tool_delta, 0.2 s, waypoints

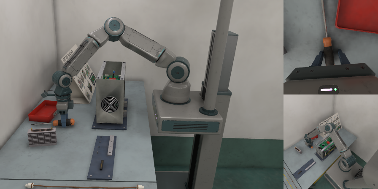R -345 624 1123, 0 100 0, -12 0 99, 49. Base. Camera 639, 2 38 93, 100 -6 0

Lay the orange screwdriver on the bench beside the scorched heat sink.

R500500501500500500500 B500500500
